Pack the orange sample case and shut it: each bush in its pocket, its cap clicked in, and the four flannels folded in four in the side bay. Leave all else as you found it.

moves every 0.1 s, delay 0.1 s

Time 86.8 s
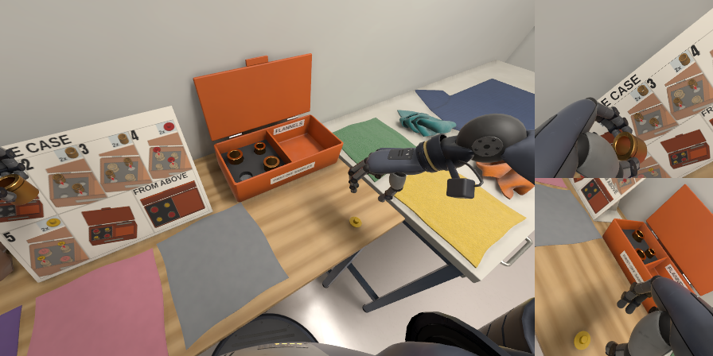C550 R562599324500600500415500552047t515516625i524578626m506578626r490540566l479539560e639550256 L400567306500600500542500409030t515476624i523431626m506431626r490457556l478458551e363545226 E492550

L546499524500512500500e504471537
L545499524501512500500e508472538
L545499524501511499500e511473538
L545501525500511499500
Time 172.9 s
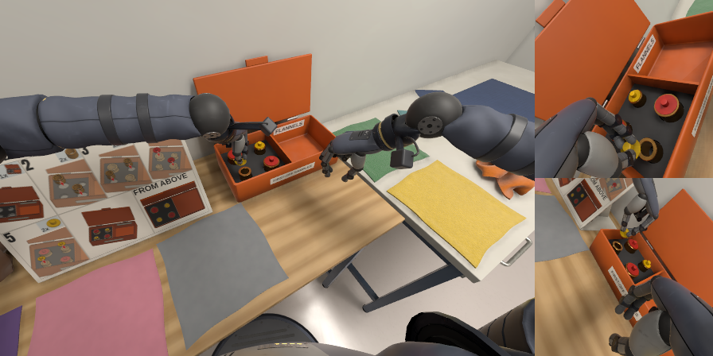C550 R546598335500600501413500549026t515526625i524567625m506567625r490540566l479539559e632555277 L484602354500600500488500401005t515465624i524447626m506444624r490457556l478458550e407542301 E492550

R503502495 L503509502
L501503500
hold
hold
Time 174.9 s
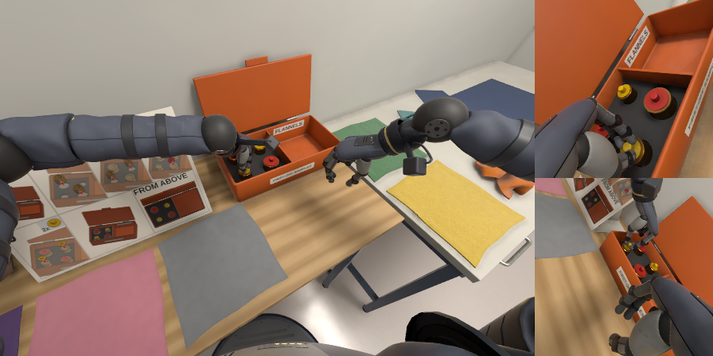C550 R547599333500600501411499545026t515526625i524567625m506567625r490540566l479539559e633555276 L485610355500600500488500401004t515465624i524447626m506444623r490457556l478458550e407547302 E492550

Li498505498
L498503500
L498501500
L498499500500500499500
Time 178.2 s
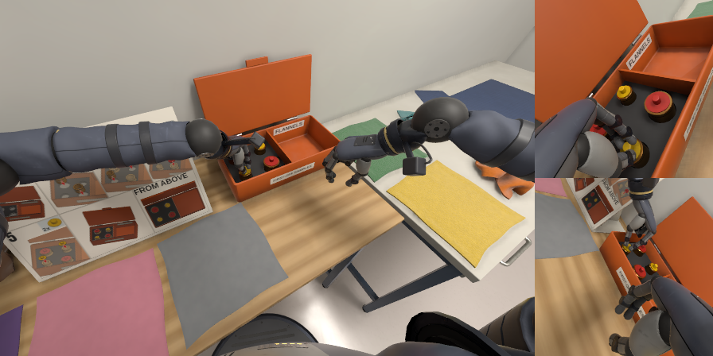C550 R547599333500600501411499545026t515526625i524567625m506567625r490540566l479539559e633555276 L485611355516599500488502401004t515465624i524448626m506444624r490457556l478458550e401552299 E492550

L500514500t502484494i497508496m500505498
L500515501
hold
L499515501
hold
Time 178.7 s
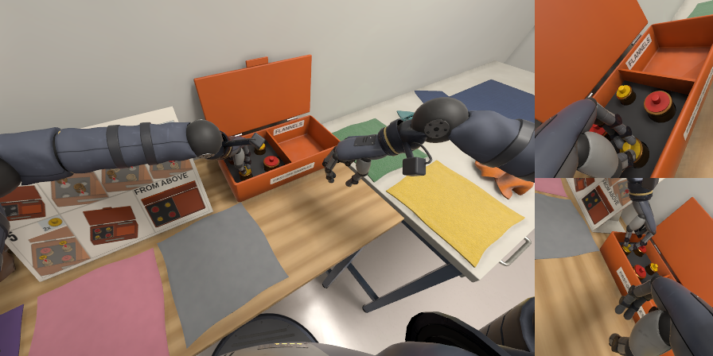C550 R547599333500600501411499545026t515526625i524567625m506567625r490540566l479539559e633555277 L485612356516599500488502401004t514465624i523448625m506444623r490457556l478458550e401552299 E492550

hold
L499513501
L499512501
L500510501
L500509500
L500507500
L499505500
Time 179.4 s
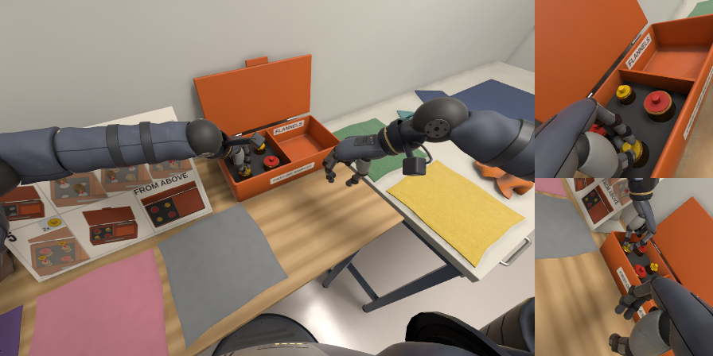C550 R547599333500600501411499545026t515526625i524567625m506567625r490540566l479539559e633555276 L485611355515599499488501401004t514465624i523448625m506444623r490457556l478458550e401551299 E492550

L500504500e499498500
L500502500
L500501500
L500499500
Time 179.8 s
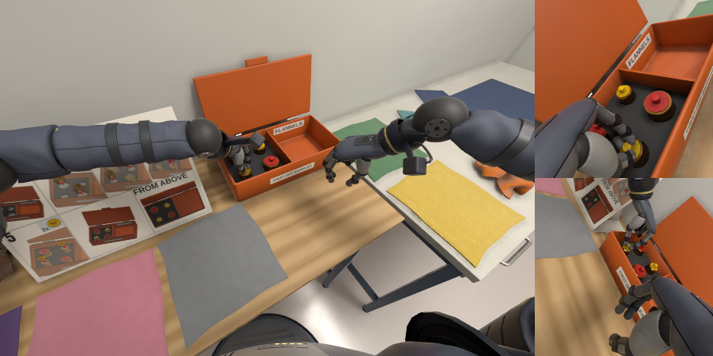C550 R547598333500600500411499545026t515526625i524567625m506567625r490540566l479539559e633555276 L485611355515599499488501401004t515465624i523447625m506444624r490457556l478458550e401550298 E492550

L500497500
L500497500t502487496i498508497
L500497500t502490497i499507498m500505498
Lt502489497
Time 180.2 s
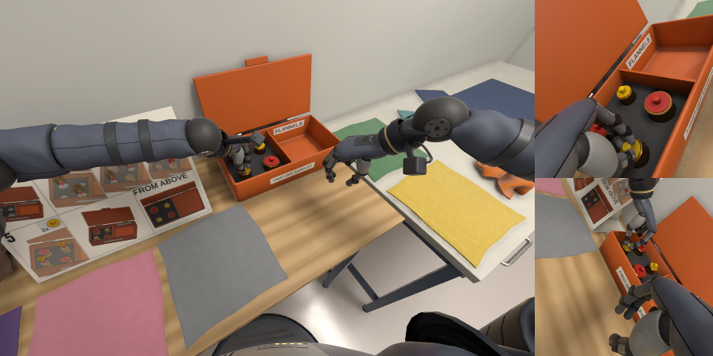C550 R547599333500600500411500545026t515526625i524567625m506567625r490540566l479539559e633555275 L485611355515599499488501401004t514465624i524447625m506444624r490457556l478458550e401550298 E492550

Lt502486496i498508497m500506497
Lt502484495i497509496m500507497
hold
hold
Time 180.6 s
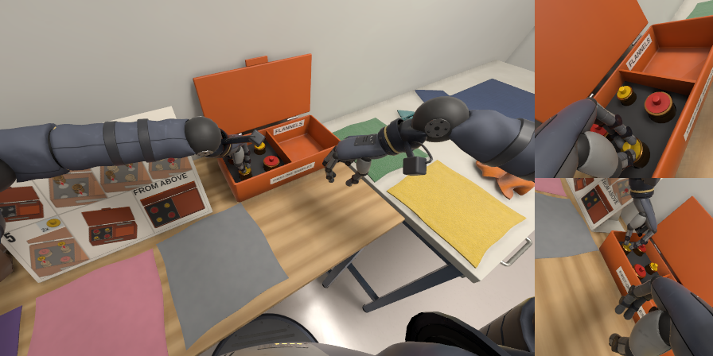C550 R547599333500600500411500545026t515526625i524567625m506567625r490540566l479539559e633555275 L485610355516599499488501401004t514465624i524448625m507443624r490457556l478458550e401550298 E492550

Lt503485495
hold
L500500500
L500501500
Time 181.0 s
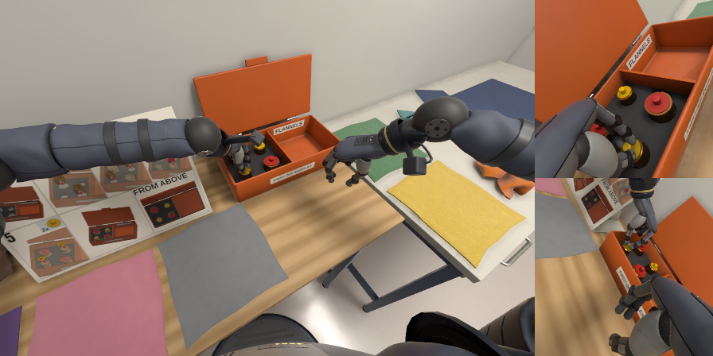C550 R547599333500600500411500545026t515526625i524567625m506567625r490540566l479539559e633555276 L485610355516599499488501401004t514465624i524448625m507444624r490457556l478458550e401550298 E492550

L500502500
L500502499
Lt502490497i498506498m499505498
hold
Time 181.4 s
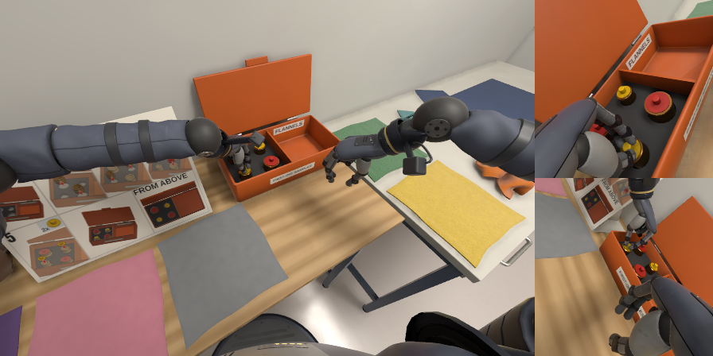C550 R547599333500600500411499545026t515526625i524567625m506567625r490540566l479539559e633555276 L485611355516599499488501401004t515465624i524448625m506444624r490457556l478458550e401550298 E492550

hold
Lt502493498i499505498m500504498
Lt500498499i500501499m500501499
Lt500501500i500499500m500499500
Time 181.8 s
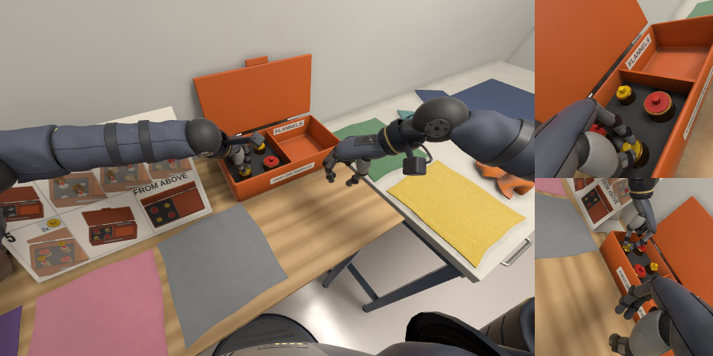C550 R547599333500600500411500545026t515526625i524567625m506567625r490540566l479539559e633555276 L485611355516599499488501401005t515466624i524447626m506444624r490457556l478458550e401550298 E492550

Lt500502500i500497500m500497500
Lt500503500i500497500m500496501
Lt500504500i500495500m500495501
Lt500508500i500485500m500489501r500503503l500501501
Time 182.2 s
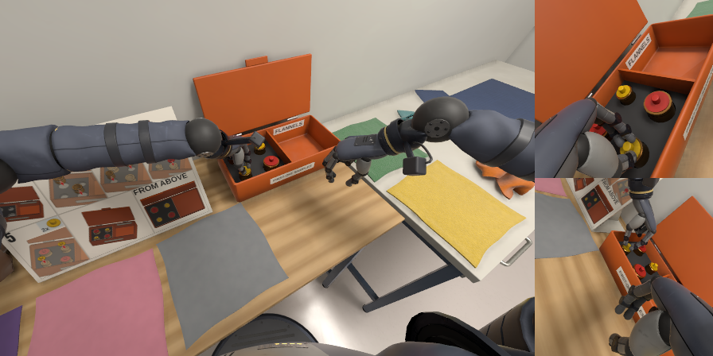C550 R547599333500600500411500545026t515526625i524567625m506567625r490540566l479539559e633555276 L485611355516599499488501401011t515469624i524443626m506441624r490457556l478458550e401550298 E492550

Lt500505500i500486499m501487501r500502506l500501504
Li500492499m501488501r500501505l501502507
Li500499500m500498501r500500503l501502506
L500500500m500503500r500500502l500500502
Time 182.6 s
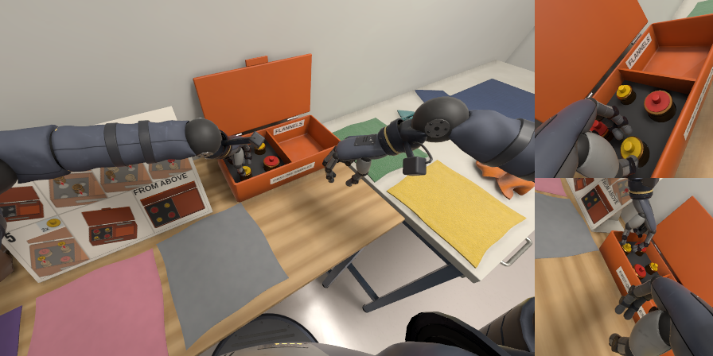C550 R547599333500600500411500545026t515526625i524567625m506567625r490540566l479539559e633555276 L485611355516599499488501401029t515474624i524431625m507428625r490459561l478460557e401550298 E492550

Lr500500502l500500502
Li500501500r500500502
Lm500501500r500500502
Lr500500502
L500498500r500500502l501501501
L500493500r500500502
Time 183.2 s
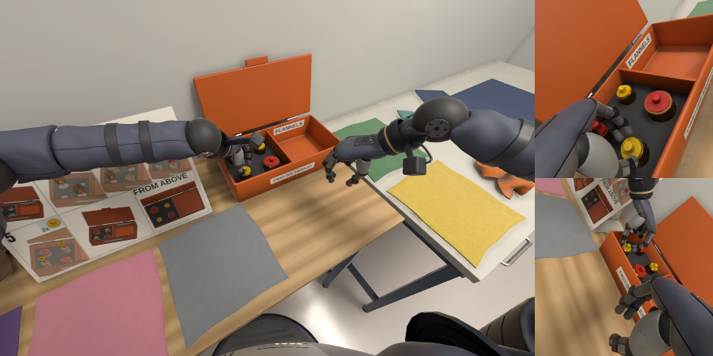C550 R547599333500600500411500545026t515526625i524567625m506567625r490540566l479539559e633555276 L485611355516599499488501401026t515474624i524432625m506432625r490460565l478460559e401550298 E492550

L500486500
L500482500
L500480500
L500480499
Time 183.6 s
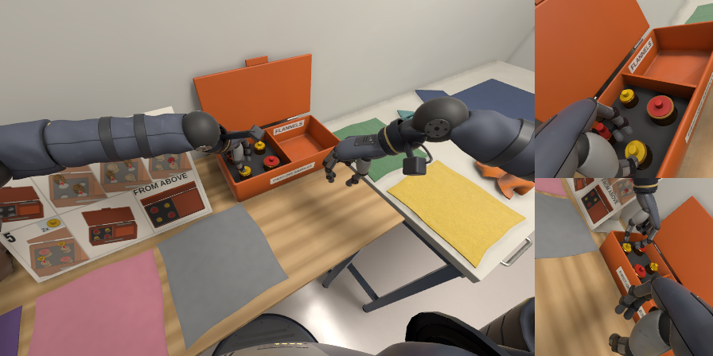C550 R547599333500600500411500545026t515526625i524567625m506567625r490540566l479539559e633555276 L485605355516599499488501401026t515474624i524432625m506432625r490460566l479461559e400547298 E492550

R500500499 L500479498500501501500e498486498
R500499498500499500500 L499481494500504502500e496484496
R501499497500497500500 L497482488501507503500
R501498495500495500500 L496486482501509504500
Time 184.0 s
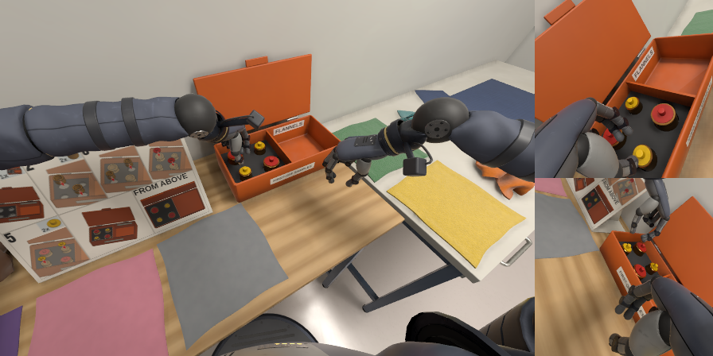C550 R547598332500600500410500544026t515526625i524567625m506567625r490540566l479539559e633555275 L484597353514599499484501401026t515474624i524432625m506432625r490460566l479461559e399541296 E492550

R502497494500494500500 L495489478501512505500
R502497492500493500500 L494491474501514506500
R502497492500492500500 L494491472501515506500
R501498493500493500500 L494493472501516505500
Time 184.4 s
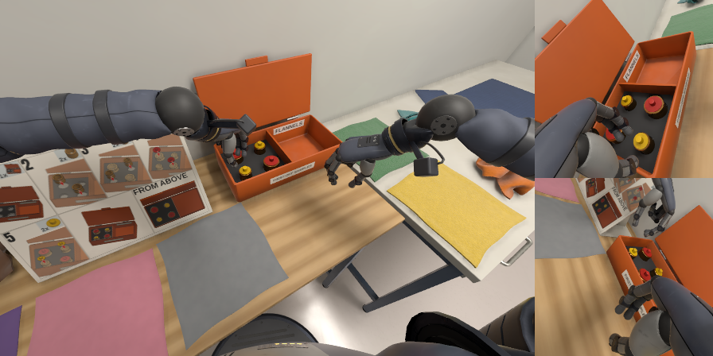C550 R548597330500600501406499535026t515526625i524567625m506567625r490540566l479539559e634554274 L482592343506600499467501406026t515474624i524432625m506432625r490460566l479461559e394538292 E492550

R501498494499494500500 L493496474501517504500
R501498494499494500500 L493499476501517503500e485497486
R501498495500495500500 L493501477500517502500e484498485
R501498496500495500500 L494503477500517501500
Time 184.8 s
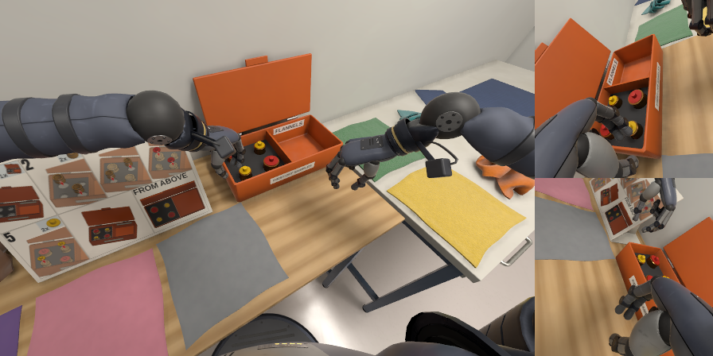C550 R549597327499600500403500526026t515526625i524567625m506567625r490540566l479539559e634554273 L479591332500600501444501417026t515474624i524432625m506432625r490460566l479461559e388537286 E492550

R501498496500496499500 L494504478499517500500
R501498496500496499500 L493504479499517500500
R501499495500496500500 L493504479500517500500
R501498495500496500500 L493504479500517499500
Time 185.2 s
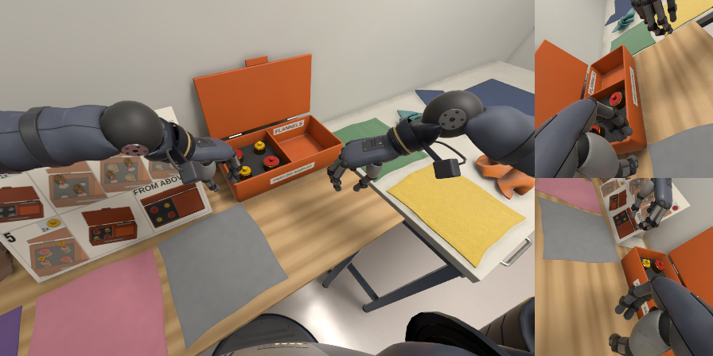C550 R549596325500600500402500520026t515526625i524567625m506567625r490540566l479539559e634554273 L476592323500600500425500433026t515474624i524432625m506432625r490460566l479461559e381539279 E492550

R501498495500496500500 L494504479499516499500
R501498496500496500500 L494504481499515500500
R501499497500496500500 L495503483500513500500
R501499498500497500500 L496502487500510500500
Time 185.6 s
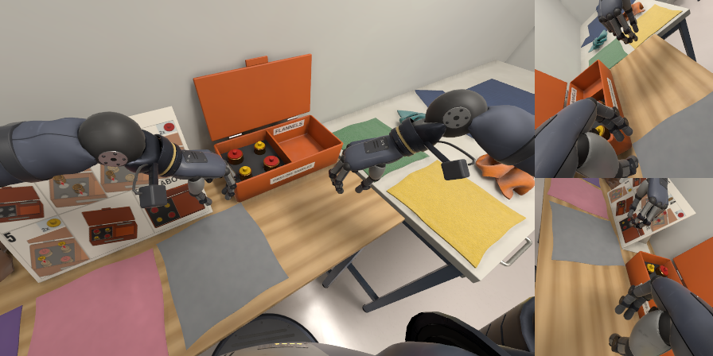C550 R550595323500600500401500514026t515526625i524567625m506567625r490540566l479539559e634554272 L473594315500600500412500452026t515474624i524432625m506432625r490460566l479461559e377542274 E492550

R501499499500498500500 L497502490500508500500
hold
R500500500
L500500500
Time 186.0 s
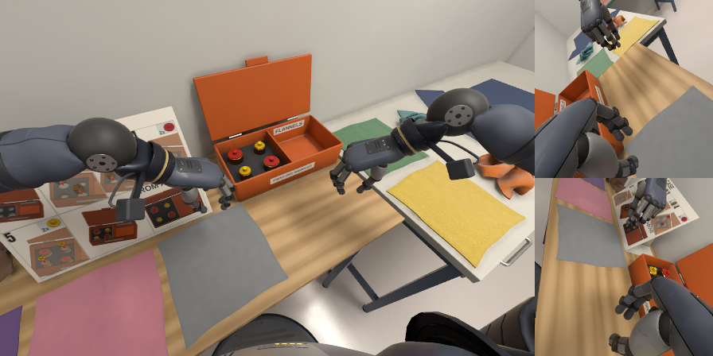C550 R550595323500600500401500512026t515526625i524567625m506567625r490540566l479539559e634553272 L472595311500600501408500461026t515474624i524432625m506432625r490460566l479461559e376543273 E492550

hold
B499500500
B490500500
B475500500
B460500500
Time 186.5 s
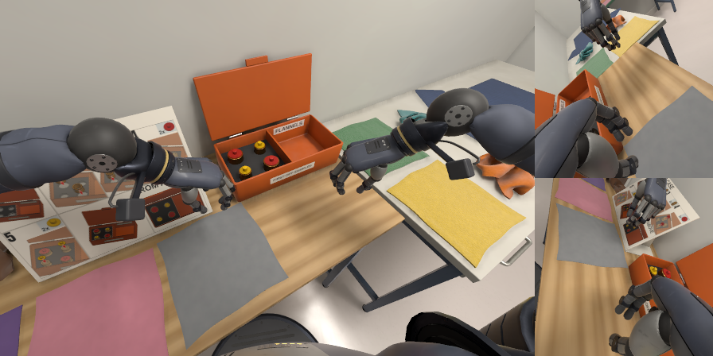C550 R550595322500600500401500512026t515526625i524567625m506567625r490540566l479539559e635553269 L473595311500600500408500460026t515474624i524432625m506432625r490460566l479461559e376543269 E492550

B449500499
B445500499
B447500499
B456500500
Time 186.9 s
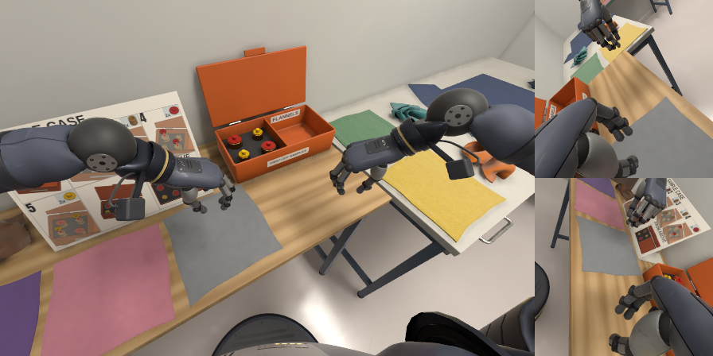C550 R550595323500600501401500512026t515526625i524567625m506567625r490540566l479539559e635554271 L472595311500600501408500461026t515474624i524432625m506432625r490460566l479461559e376543271 E492550

R499501503 B469500500
B486500501
B497500508
B501500523
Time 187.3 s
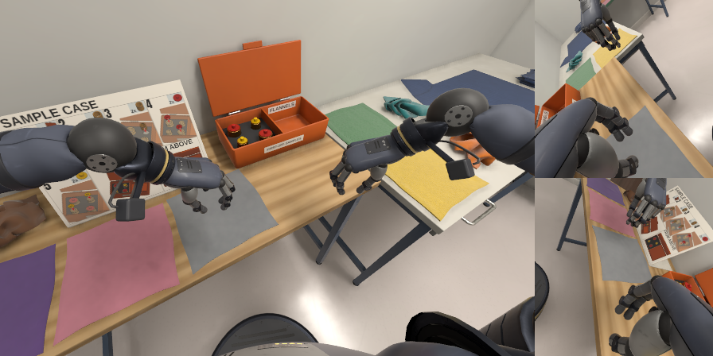C550 R550595323500600501401500512026t515526625i524567625m506567625r490540566l479539559e634554274 L472594312500600501408500460026t515474624i524432625m506432625r490460566l479461559e376543274 E492550

B501500541
R498499498 B500500556
L498499497500500500500 B500500565
R498499499 B500500569
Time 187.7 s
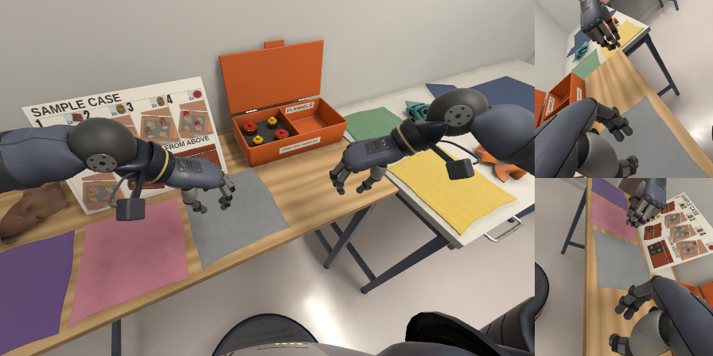C550 R550595323500600500401500512026t515526625i524567625m506567625r490540566l479539559e633554276 L472595311500600500408500460026t515474624i524432625m506432625r490460566l479461559e375543269 E492550

B500500567
B500500560
R501500500 B500500548
B500500534
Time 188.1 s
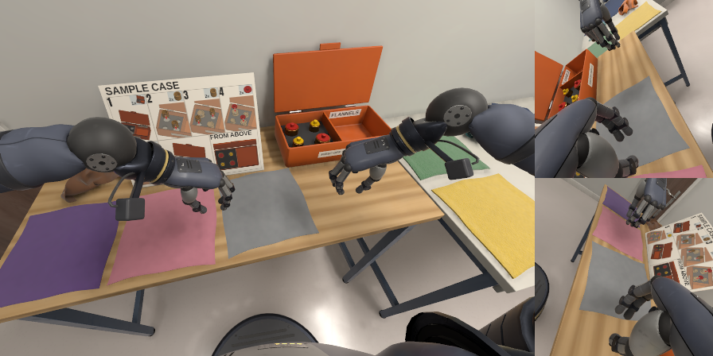C550 R550595323500600500401500512026t515526625i524567625m506567625r490540566l479539559e634554274 L472595311500600500408500460026t515474624i524432625m506432625r490460566l479461559e375543270 E492550

B500500516
R502500499 L502500500
hold
hold
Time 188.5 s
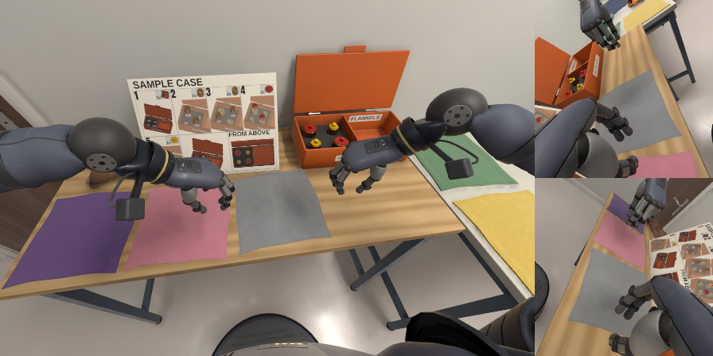C550 R550595323500600500401500512026t515526625i524567625m506567625r490540566l479539559e634553272 L473595311500600500408500460026t515474624i524432625m506432625r490460566l479461559e376543273 E492550

R500500500
hold
hold
hold
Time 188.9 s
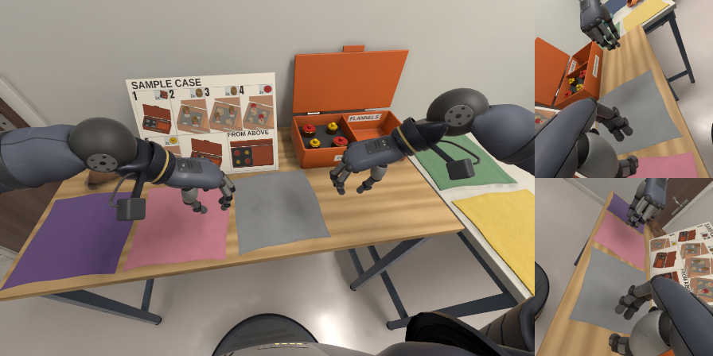C550 R550595323500600500401500512026t515526625i524567625m506567625r490540566l479539559e635554272 L473595311500600500408500460026t515474624i524432625m506432625r490460566l479461559e376543273 E492550

hold
E500510
E500525
E500535
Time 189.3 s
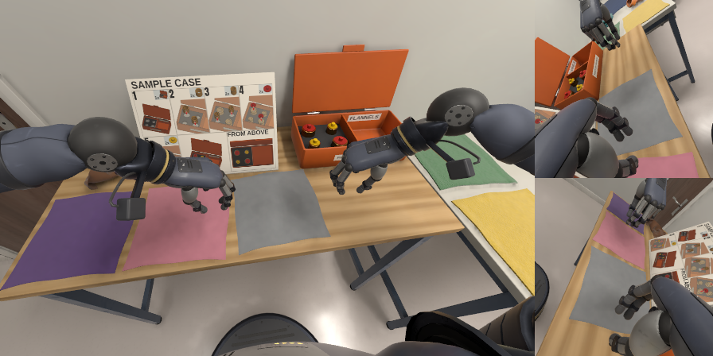C551 R550595323500600500401500512026t515526625i524567625m506567625r490540566l479539559e634553272 L473594311500600500408500460026t515474624i524432625m506432625r490460566l479461559e376543273 E492551

E500530
hold
hold
hold
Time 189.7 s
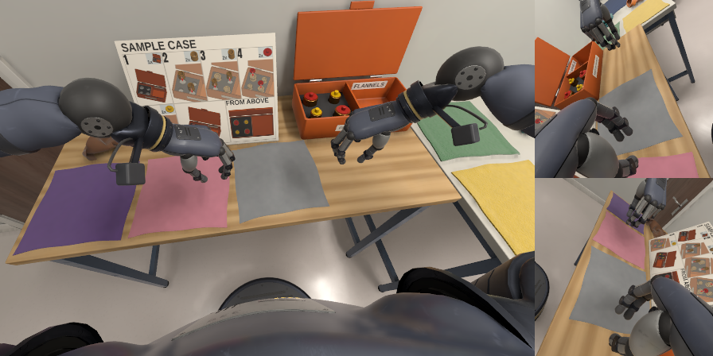C558 R550592325500600500401500512026t515526625i524567625m506567625r490540566l479539559e634551274 L472592313500600500408500460026t515474624i524432625m506432625r490460566l479461559e376541275 E492558

hold
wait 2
R497505498500498500500t500497500i500503500m500503500 L504505499500501500500t500504500i500496500m500496500
R493511496500496500500t500493500i500507500m500507500 L508512497500503500500t500507500i500493500m500493500
R490518494500494500500i500507500 L513518496500505500500
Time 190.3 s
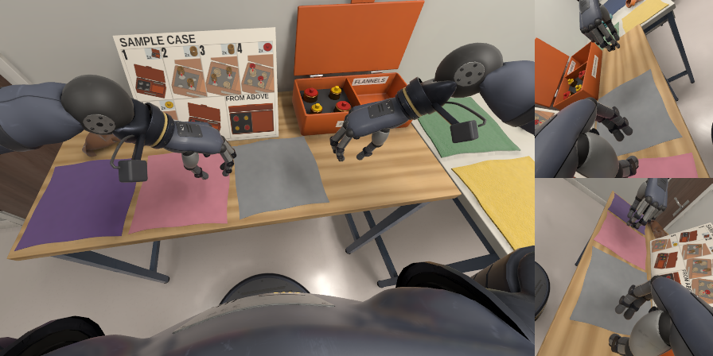C558 R549595324500600500400500509031t515524625i524570626m506570625r490540566l479539559e634552276 L474595313500600500407500462033t514477624i524429625m506429625r490460566l479461559e377542277 E492558

R488522492500492500500 L516522496500506500500
R485526490500491500500 L519525495500506500500
R483528490500490500500 L520528494500507500500
R484528490500490500500 L520528494500507500500
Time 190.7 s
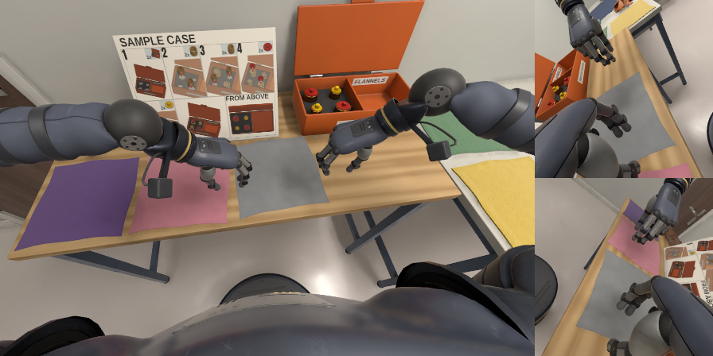C558 R542605320500600500400500496040t515519625i524574626m506574625r490540566l479539559e632555280 L482605311500600500404500471040t514481624i524425625m506425625r490460566l479461559e382547284 E492558

R485527491500490500500 L520528495500507500500e516513518
R486524491500492500500e493510512 L517524495500506500500
R489521493500494500500e494506510 L514520496501504499500
R493516495500496501500 L509516497501503499500
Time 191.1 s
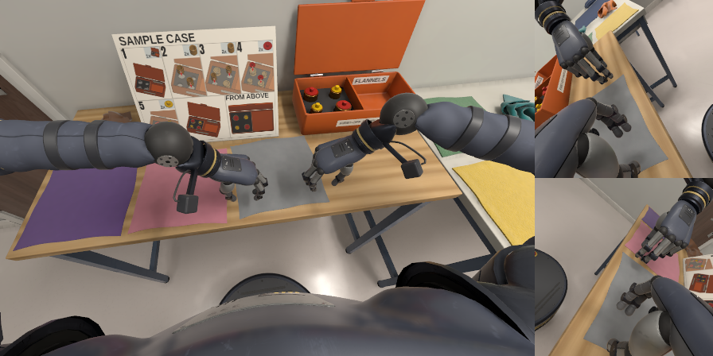C558 R537616317500600500401500484040t515519625i524574626m506574625r490540566l479539559e628560285 L489615309500600500402500479040t514481624i524425625m506425625r490460566l479461559e388552290 E492558

R496514496500497500500 L505515497
R498512498 L502512499500501500500
R499512500 L501512500
R499512500 L500512500
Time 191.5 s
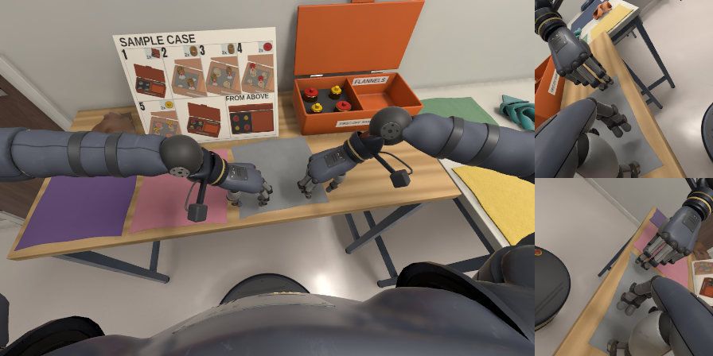C558 R536621316500600500402500481040t515519625i524574626m506574625r490540566l479539559e627562287 L491621308500600500402500481040t514481624i524425625m506425625r490460566l479461559e390555292 E492558

R500512500 L500513499
R500512500 L500512500
R500511500 L500511500
R500507500 L500507500
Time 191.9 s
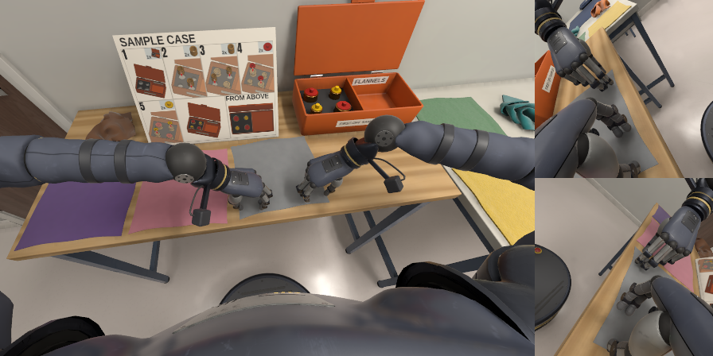C558 R536626316500600500402500481040t515519625i524574626m506574625r490540566l479539559e627564287 L491626308500600500402500481040t514481624i524425625m506425625r490460566l479461559e391559292 E492558

R500502500
hold
hold
R499501500499500502500t500507500i500495500m500495500 L500501500500500499500t501495500i500505500m500505500
R498501500499500504500 L501501501500500497500
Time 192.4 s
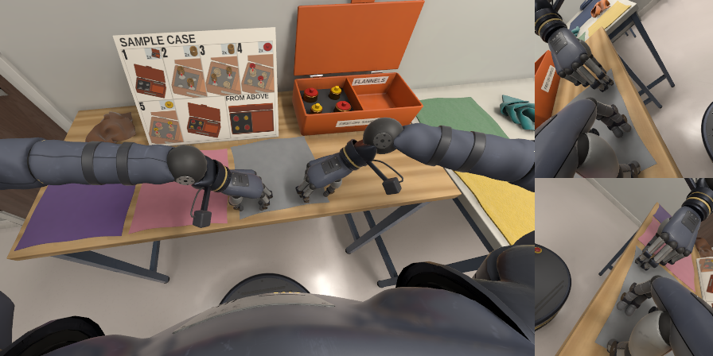C558 R535627316499600500402499481039t515519625i524573625m506573625r490540566l479539559e627564287 L491627308501600500402501481039t514480624i524427625m506426625r490460566l479461559e390559291 E492558

R498501500i500495500m500495500 L502501501i500505500
R497502500t501506500i500495500m500495500 L503502501t500496500i500505500m500505500
R497502499t501506500i500495500m500495500 L504502501t500496500i500505500m500505500
R497502499i500495500m500495500 L503502501i500505500m500505500
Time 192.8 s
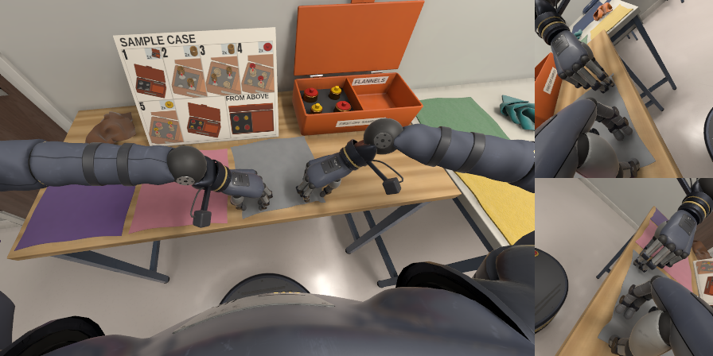C558 R534626316497600500402497481026t515526625i524566625m506566625r490540566l479539559e627564287 L492627309503600500402503481028t515477624i524433625m506433625r490460566l479461559e391560292 E492558

R497502499t500506500i500495500m500495500 L503502501t500496500i500505500m500505500
R496502499t500506499i500495500m500495500 L503502501t500496500i500505500m500505500
R496502499t500506500i500495500m500495500 L503502501t501495500i500505500m500505500
R497502500t501506500i500494500m500495500 L503502501t501495500i500505500m500505500
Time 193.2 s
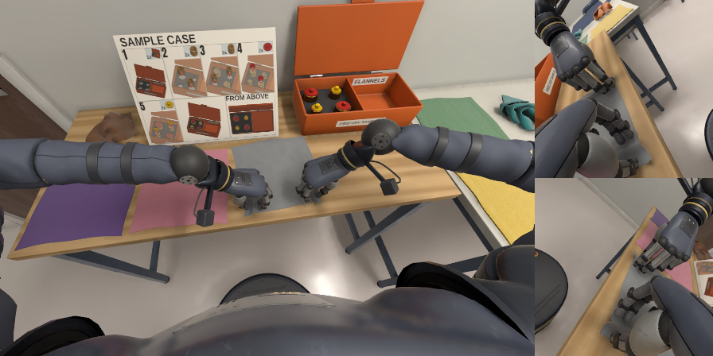C558 R533626316497600500402497481014t514531624i524560626m506560625r490540566l479539559e626565288 L493627309503600500402503481020t514474624i524439625m506439625r490460566l479461559e392560293 E492558

R497502500i500494500m500495500 L503502500t501495500i500505500m500505500
R497502499t501506500i500494500m500495500 L503502500t500495500i500505500m500505500
Rt500507500i500494500m500495500 L502502500t500495500i500506500m500505500
Ri500494500m500495500 Lt500494500i500506500m500505500
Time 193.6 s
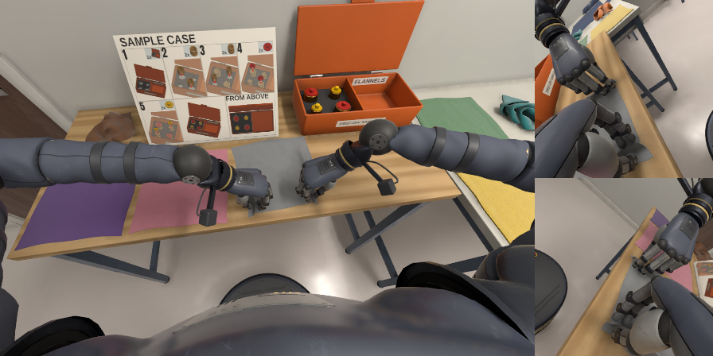C558 R532626315497600499402497481002t514537625i524554626m506554625r490540566l479539559e626565289 L494627309503600500402503481009t514469625i524445626m506445625r490460566l479461559e393561293 E492558

Rt500507500i500494499m500495500 Lt501494500i500506500m500505500
Ri499494498m500494499 L500502500t501494500i499506499m500505500
Rt501505499i499496499m500496499 Lt501494500m500505500
Rt502516494i497493497m499493496r500500499l500500499 Lt501493500
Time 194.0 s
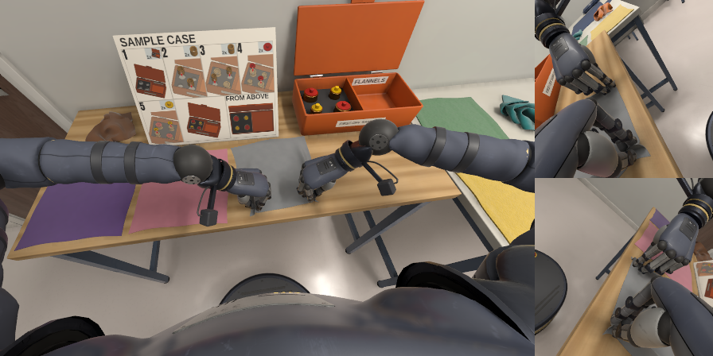C558 R532626315497600499402497481000t514538626i524550626m507552627r490540566l479539559e626565289 L495626309503600501402503481000t514465625i524451625m507450626r490460566l479461559e393561293 E492558

Rt503527489i496488495m499488493r500500497l501500497 L500502500500500500500t501492498i499503499m499504498
Rt505534484i495484493m498485491 Lt502480493i497509496m498510495r500500498l500499498
R500502500i495485493r500500497 Lt504470487i495514493m498515491r500500497l500500497
R500499499r500500497l501501498 L499499499t504467485i495516492m498516490
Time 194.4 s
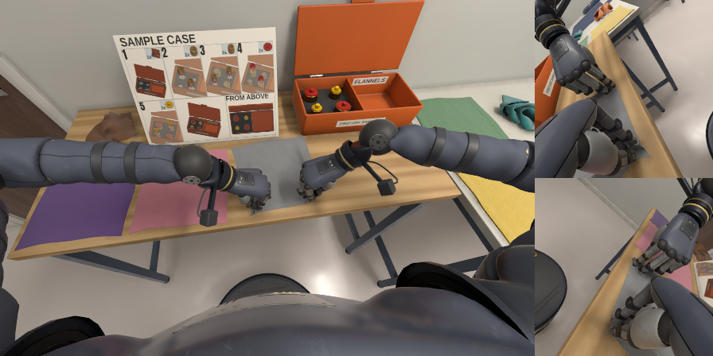C558 R532626315497600499402497481000t514539625i523548625m508551626r490540563l479539557e626565289 L495626309503600501402503481000t513464625i524452625m505451626r490460564l479461558e393561293 E492558

R501495497i496485493l501500498 L500495498i494514494r500500497l501500497
R501492495r500500497l500500498 L500492496r500500497
R501491493r500500497l500500498 L500491494l501499498
R501491489500500499500l500500498 L501491491500500501500m497516491r500500497l500500498
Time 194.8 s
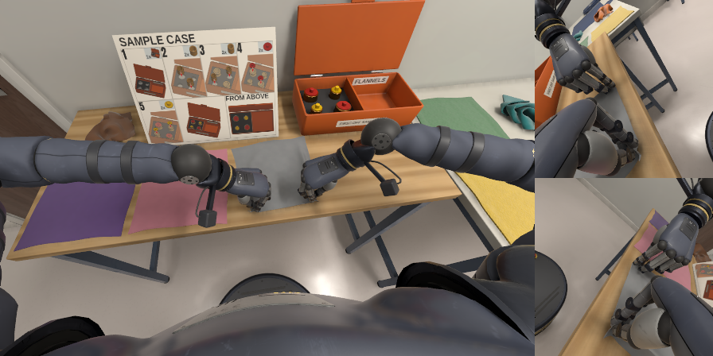C558 R532624314497600500402497481000t514540625i524548625m508551626r490540560l479539554e627564287 L495624307503600501402503481000t514463625i525455624m507451626r490460561l479460555e392559293 E492558

R502491485r500501497l500501498 L502491488l500500498
R502492483500500498500 L502492486500500501500r500499497l500500498
R502492482l500501499 L502491486500500502500i494510495l500499498
R501491482500499498500r499501499l500501499 L501491486
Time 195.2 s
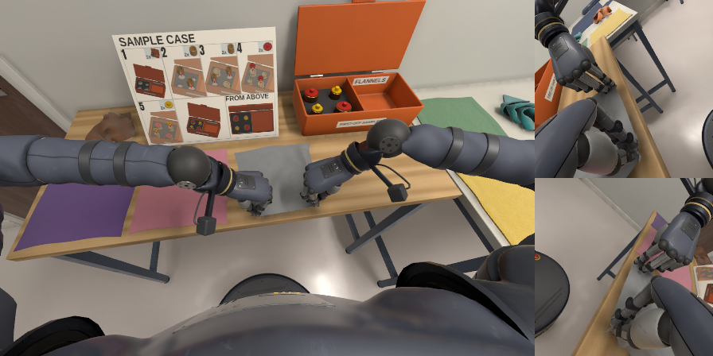C558 R533620308499600500402499481000t514540625i524548625m508551626r491541557l479540552e628562285 L496620302501600500402501481000t513463625i525455624m506451626r490459558l479460552e393558293 E492558

R502492487 L501493488r499499498
R501496493r499501499l500501499 L501497494l500499499
Rr500502499
L500500500499500501500r500498499
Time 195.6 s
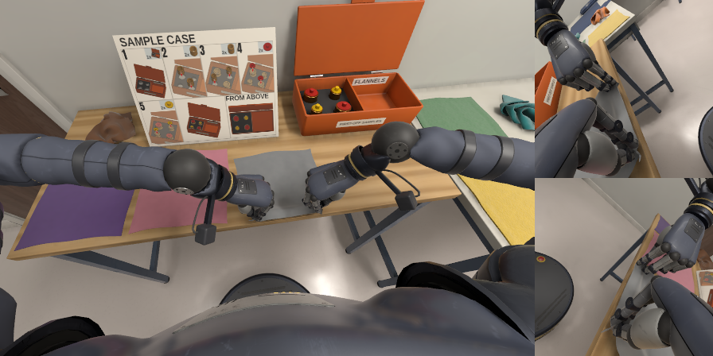C558 R533618304500600500402500481000t514540625i524548625m508551626r490542556l478542551e629561283 L496618299501600500402501481000t513463625i525455624m506451626r490458556l478459551e393558293 E492558

hold
hold
R500495504 L499495503
R499490508 L498489507
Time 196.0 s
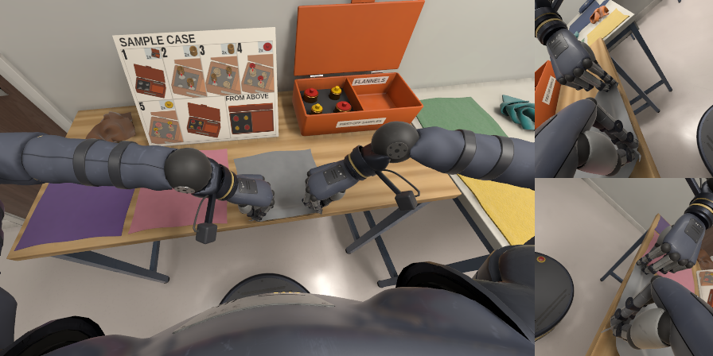C558 R533617305500600500402500481000t514540625i524548625m508551626r490543556l478542551e629561284 L496618300500600500402500481000t513463625i525455624m506451626r490457556l478459551e393557294 E492558

R497485512 L497485511e498485500
R497483514 L497483513e498483500
R497483516 L497483515e499485500
R497484517 L497484516
